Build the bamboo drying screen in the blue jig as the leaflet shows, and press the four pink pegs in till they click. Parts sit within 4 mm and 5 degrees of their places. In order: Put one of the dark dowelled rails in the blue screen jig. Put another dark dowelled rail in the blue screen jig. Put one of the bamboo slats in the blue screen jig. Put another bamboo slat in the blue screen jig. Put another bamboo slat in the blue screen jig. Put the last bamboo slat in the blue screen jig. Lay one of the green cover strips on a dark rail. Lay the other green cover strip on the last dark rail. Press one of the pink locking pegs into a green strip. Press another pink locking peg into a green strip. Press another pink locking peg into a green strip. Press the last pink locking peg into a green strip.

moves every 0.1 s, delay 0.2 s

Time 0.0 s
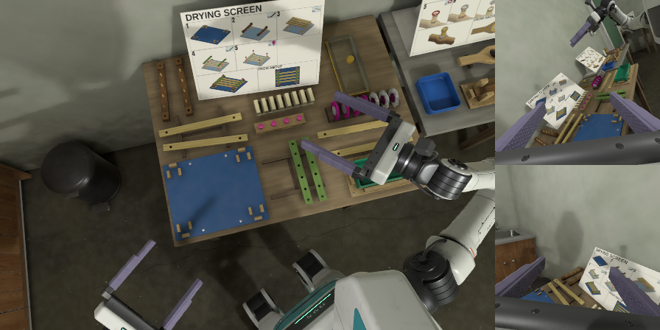C576 R540674320418522554557510582128e655704293 L463699247559517579569541440128e446748156

hold
B505500497
B518500488
B534499477
B546499469
B550499467
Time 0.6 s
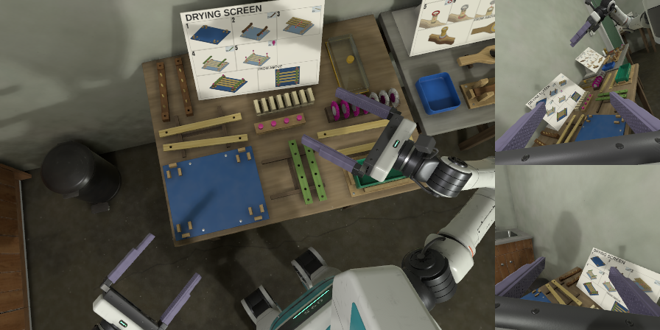C576 R540674324420521556559510580128e655704294 L462699252561517578567541438128e444748160

R501500500 B546499469
B535499476
B518499487
R500499498 B503500491
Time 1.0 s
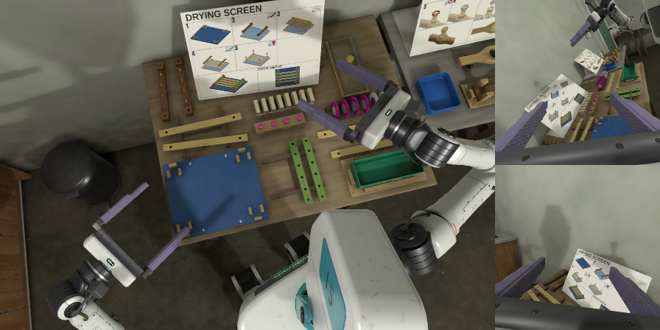C576 R541675343425522563566510575128e652705302 L456699279568517571561541432128e429748188

B493500481
B488500463
R502500500 L501500501 B486500448
L502500501 B485501441
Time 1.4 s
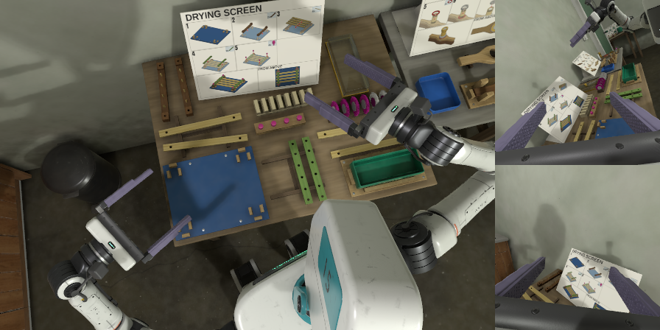C576 R547674344429522567570510571128e655704300 L459699285572517568557541429128e426748197

B485501441
R500500500 B487501449
B491501463
R499501501 L499500500 B495500481
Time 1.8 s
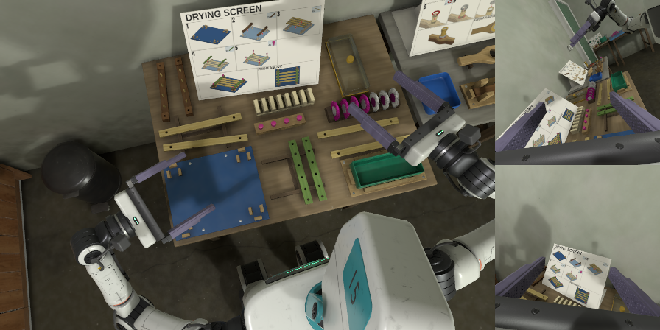C576 R573674335441521578581510558128e670705274 L476699292582517554544541420128e428748211

L498500500
R499500501
hold
hold
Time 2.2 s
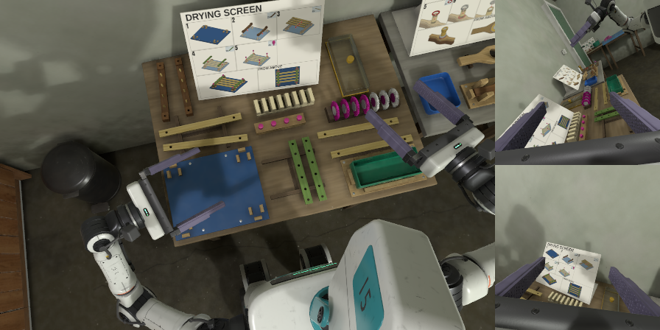C576 R580674332446522581584510553128e675705263 L481699294585517550540541418128e429748217

hold
L495505509498496501460
L490510520497492501460
L485515529495488502460
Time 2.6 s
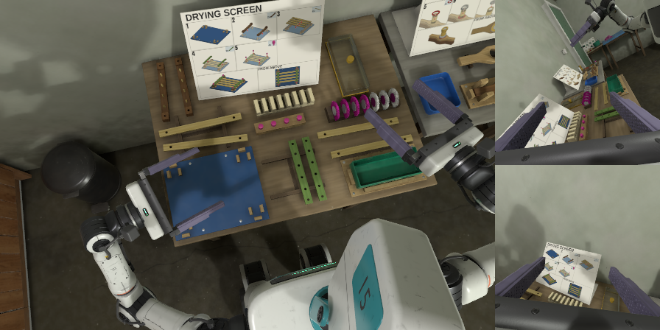C576 R579674332446522581584510554128e675704263 L480699295584518551541541418128e429748217

L482519536493484502500
L479520539492482502500
L478520540492482502460
L478521540493482502460e498495507
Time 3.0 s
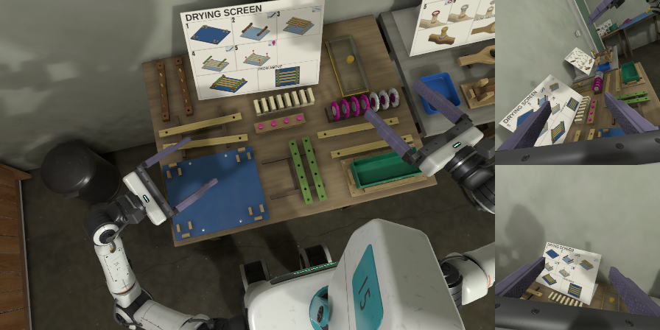C576 R579674332446522581584510553128e675704263 L473706308573525564555535424096e427747216

L477521540492482501464e500496511
L477521540492482501500
L477521540492482501500
L477521540492482500500
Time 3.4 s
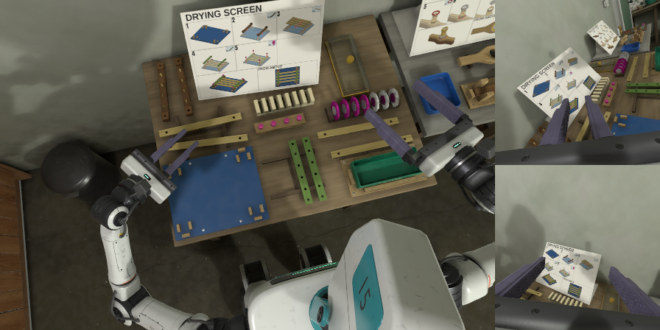C576 R579674332446522581584510553128e675704263 L464715326554535577573528437031e426745219

L477521540492482499500
L477521540492482498500
L477522539492482498500e512498529
L478522539492483498500e514498531
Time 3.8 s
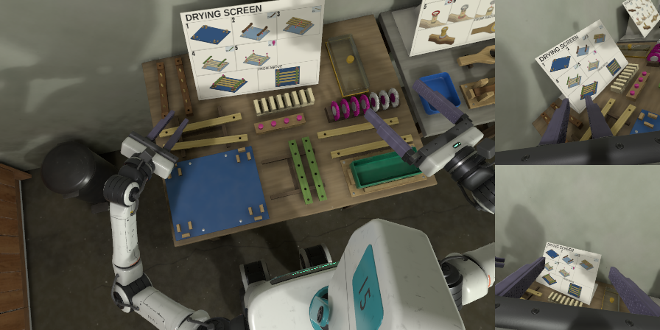C576 R579674332446522581584510553128e675704263 L454725343533545583587520455031e427742227

L478522539492483498500e515495532
L477522539492482497500
L477522539492482496500
L478522540492482496500
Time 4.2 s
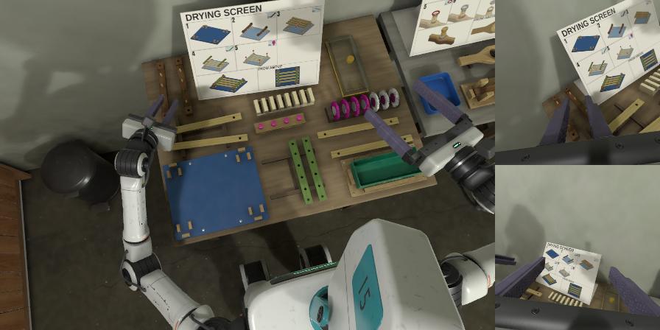C576 R579674332446522581584510553128e675704263 L444734360514554583596513476031e432740240

L478523539493482496500
L479527538494483495500
L481533535494485495500
L487537525496489497500e516484521
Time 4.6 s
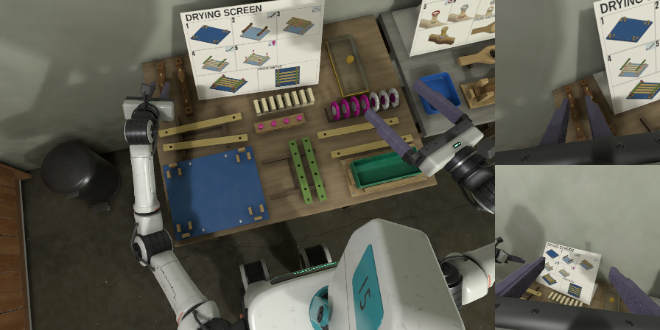C576 R580674332446522581584510553128e675704263 L434745377497564577600504501031e440734255

L492537514498493498500
L495531506
L499523502500499500500
L501513500
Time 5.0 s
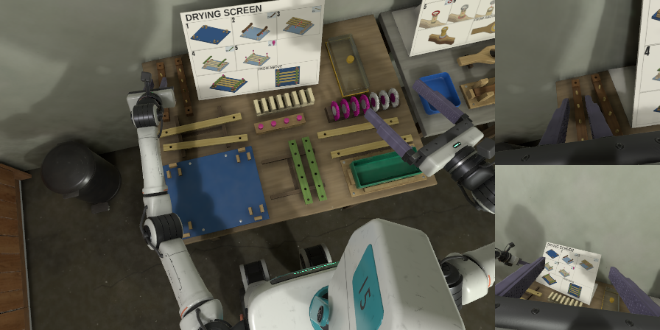C576 R579674332446522581584510553128e675704263 L428760386490568572599500514031e448727264

hold
L500500500
hold
L500502501
L499510503
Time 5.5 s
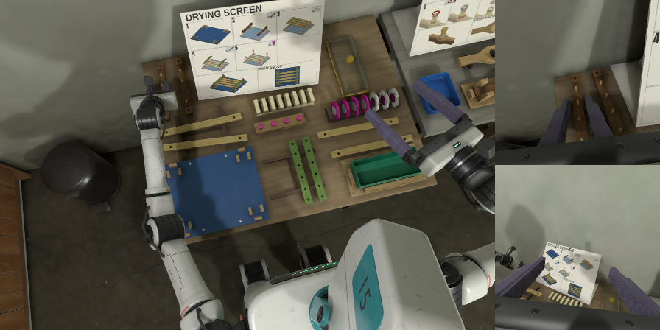C576 R579674332446522581584510554128e675704263 L429765387489568572599500515031e449729264

L499519505
L499523505
L500522504
L499518502
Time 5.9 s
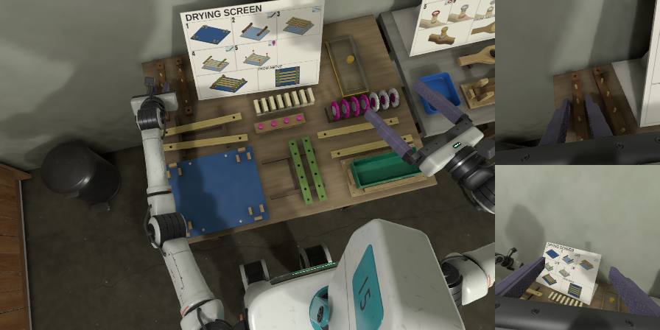C576 R579674332446522581584510554128e675704263 L428770388489568572599500515031e451728266

L499513500
L500507500
hold
hold
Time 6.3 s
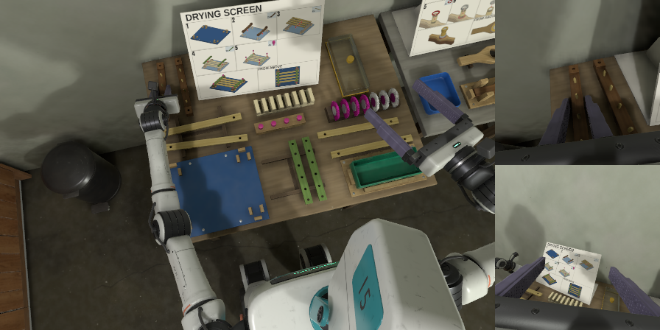C576 R579674332446522581584510553128e675704263 L428777389489568572599500515031e453728267

hold
L500499500500499500469
hold
L500501499
hold
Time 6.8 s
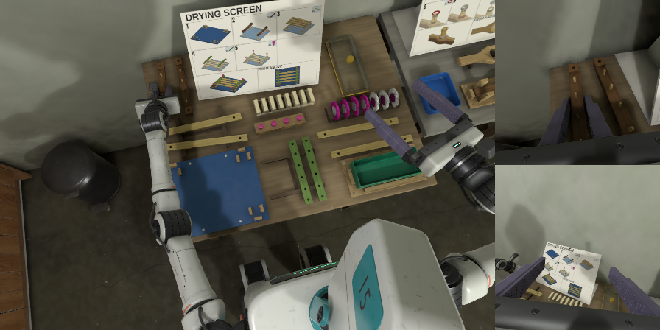C576 R579674332446522581584510554128e675704263 L428778389489568572599500515031e453728267

hold
hold
hold
hold
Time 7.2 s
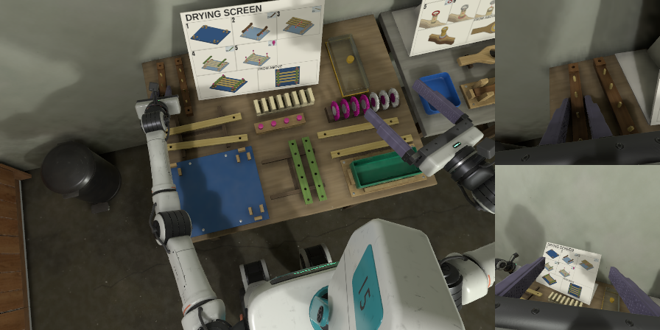C576 R579674332446522581584510554128e675704263 L428778389489568572599500515023e453729267

L500494501
L500485501500501500500
L501473500
L502462499
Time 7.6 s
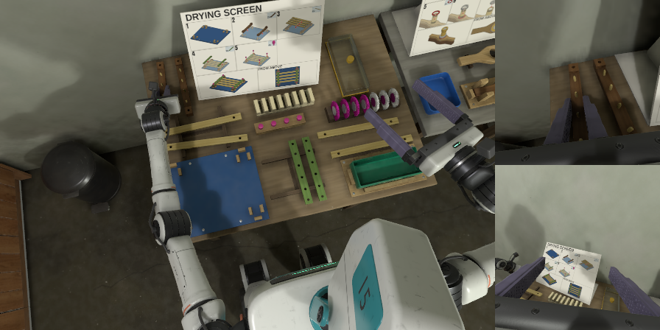C576 R579674332446522581584510554128e675704263 L428776389489568572599500515023e453728267

L505455494500499500500
L511455486500497500500e483501489
L520464476500495500500e482509484
L527475469500494500500e482512481
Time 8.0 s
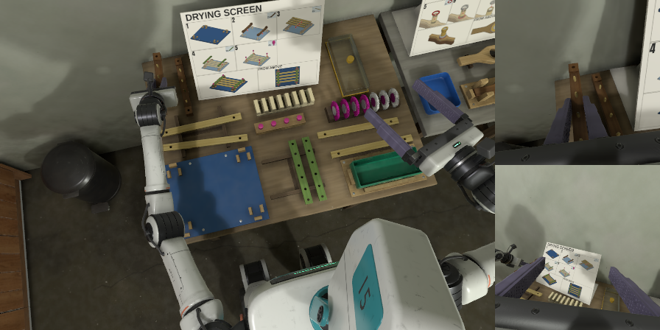C576 R579674332446522581584510554128e675704263 L430759387488568572599500516023e449726266

L532486465500493499500e484512481
L534494463499493499500e486509483
L535499462499493499500e489506486
L536501463499493500500e491503489
